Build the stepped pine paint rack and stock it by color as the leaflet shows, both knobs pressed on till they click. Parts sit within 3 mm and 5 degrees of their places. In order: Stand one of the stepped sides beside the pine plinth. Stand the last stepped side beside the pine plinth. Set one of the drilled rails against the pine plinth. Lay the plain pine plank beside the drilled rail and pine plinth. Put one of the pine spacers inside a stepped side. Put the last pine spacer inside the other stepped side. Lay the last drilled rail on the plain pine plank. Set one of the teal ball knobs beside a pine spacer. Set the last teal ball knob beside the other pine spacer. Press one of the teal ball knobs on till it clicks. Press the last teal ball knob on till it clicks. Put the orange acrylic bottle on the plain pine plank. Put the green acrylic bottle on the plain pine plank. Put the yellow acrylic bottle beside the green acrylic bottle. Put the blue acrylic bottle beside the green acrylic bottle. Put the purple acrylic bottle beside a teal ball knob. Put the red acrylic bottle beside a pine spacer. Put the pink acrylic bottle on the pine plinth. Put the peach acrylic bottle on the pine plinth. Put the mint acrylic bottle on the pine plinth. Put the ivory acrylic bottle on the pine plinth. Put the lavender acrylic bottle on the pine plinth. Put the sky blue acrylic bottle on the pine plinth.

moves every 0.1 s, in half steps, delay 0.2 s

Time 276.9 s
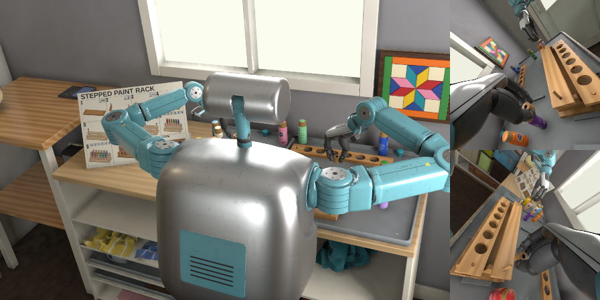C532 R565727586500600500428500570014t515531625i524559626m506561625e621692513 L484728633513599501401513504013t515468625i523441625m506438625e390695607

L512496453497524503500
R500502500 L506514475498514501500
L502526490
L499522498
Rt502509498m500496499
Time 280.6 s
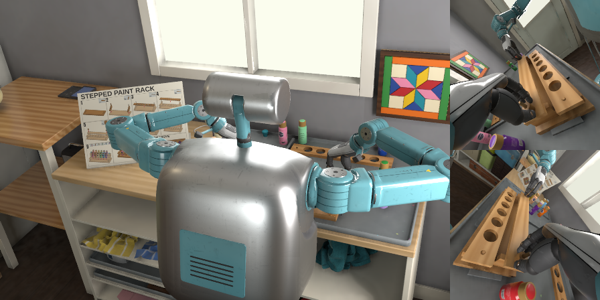C532 R565744586499600501428499569016t515530625i524560626m507562626e621698509 L487743619513599496404513524016t515469625i524440625m507437626e391701608

R500464500t500495499i500507499m500505499 L500464500500498500500i500498500m500498500
R502462504500512500500i500508499m500506499 L500448504501490502500t500506500i500492500m500494500
R505468511500524500500t500501500i500502500m500500499 L500436511500482504500t500506500i500492500m500495499e502468504
R509478525500532500500t500497500i500504500m500503500 L499434527501474506500i500493500
R512488541500536500500t500492500i499508500m500508500 L497436543500470509500
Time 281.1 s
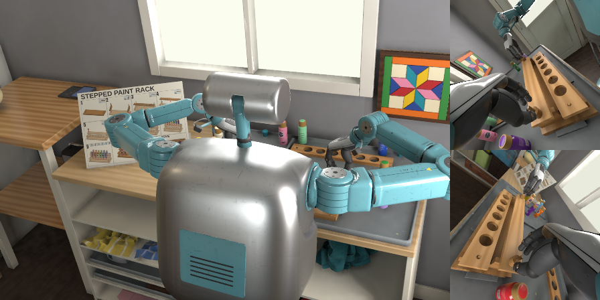C532 R566737586500600501432499573028t515525624i524567625m507568625e622696509 L487735620512599497403512519026t515474625i524434625m507432626e391699608

R514498560500538500500t500486500i499514500m500514501 L496438559500468509500
R518502573500538500500t500483500i500517500m500517500 L494440570500466509500
R520506588500538500500t500486500i500514500m500513500 L493446573500466509500
R522510598500538500500e479498571 L494452569501470508500
R522516602500536500500m500503500e473498576 L495464553501474506500
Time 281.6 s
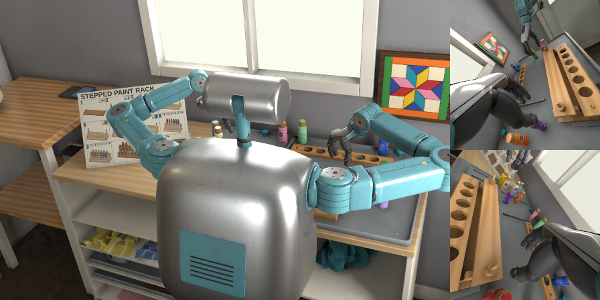C532 R569735600499600500460499592058t515511625i524583626m507584626e620695517 L486718634505600499400505491033t515477625i524429625m507429625e395691610

R522518604501536497500e468502576 L497476537501478506500
R521524600501538497500e463506574 L499488518502486504500
R519528597502538499500
R518534588502538499500
R515538579501538497500
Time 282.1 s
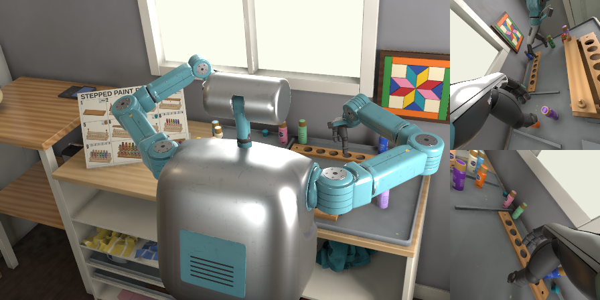C532 R575740627499600499493501600069t515505625i524589626m507588625e612695537 L485711645500600499404500472033t515477625i524429625m507429625e400687613

R513542569501536497500
R511546559502536499500
R507552550502536499500
R505554541501534497500
R503548527501524497500
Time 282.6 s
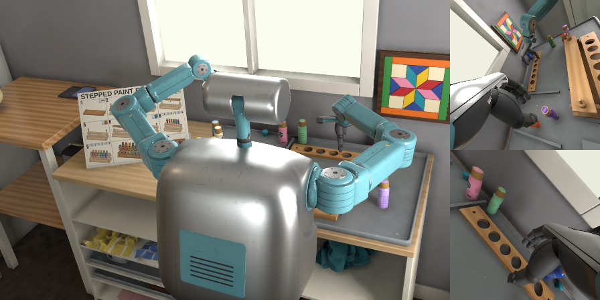C532 R578750646499600500527501596069t515505625i524589626m507588625e600700552 L485711644500600500404500472033t515477625i524429625m507429625e399687613

R501540513
R501524502e495504502
R502510499500502500500
hold
R499502498500500500500
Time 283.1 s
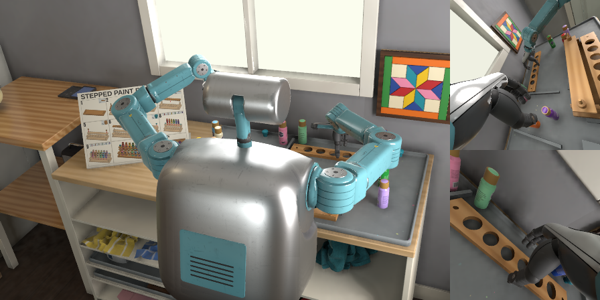C532 R579759650500600500540500592069t515505625i524589626m507588625e592704558 L485711644500600500404500473033t515477625i524429625m507429625e399686613

hold
R500500500
hold
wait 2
R500512500
R500526500t500503500i500498500m500497500
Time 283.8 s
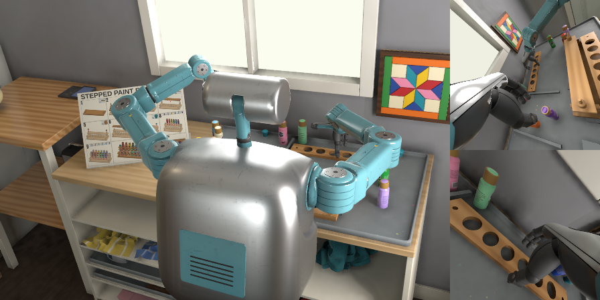C532 R579760650500600500540500592069t515505625i524589626m507588625e592704558 L485711644500600500404500473033t515477625i524429625m507429625e399686613

R499530498t500505500i500496500m500495500
R500524500m500495500
R498516501t500504500i500496500m500495500
Rt500504500i500496500m500495500
Rt500504500i500496500m500495500
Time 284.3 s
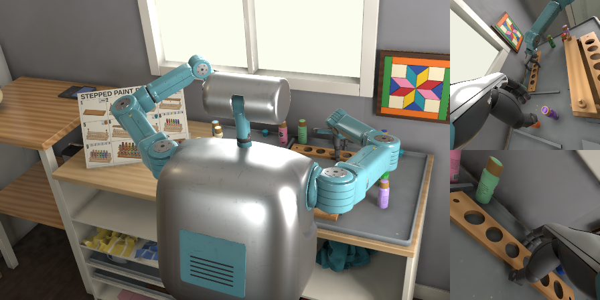C532 R579765650500600500540500591061t515509625i524585626m507584626e591707558 L485711644500600500404500473033t515477625i524429625m507429625e399686613

Rt500504500i500495500m500498500
Rt500499500i500495500m500501500
Ri500499500
Rt500504500m500497500
R500498500t501509499i500498499m500495499
R500484500t501512499i500495499m500494499
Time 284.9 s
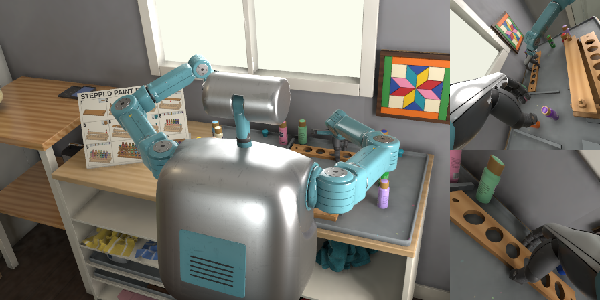C532 R579765650500600500540500592055t515511625i524580626m507581625e591707558 L485711644500600500404500473033t515477625i524429625m507429625e399686613

R499468498t501510499
R488460488t500510499i499493500m500493499
R475458474
R458452460
R444446448t500511499e524470485
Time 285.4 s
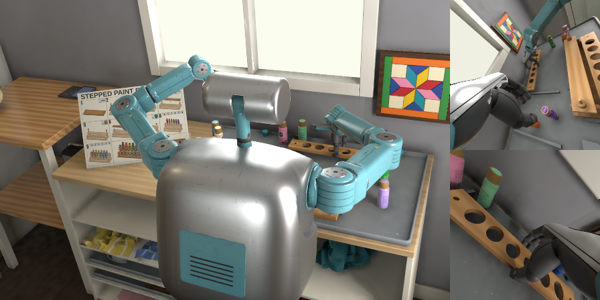C532 R577759649500600500540500592052t515513624i524579625m507579625e592705558 L485711644500600500404500473033t515477625i524429625m507429625e399686613

R436444441e519468489
R432446436e516470491
R430450433
R430454431
R428456432
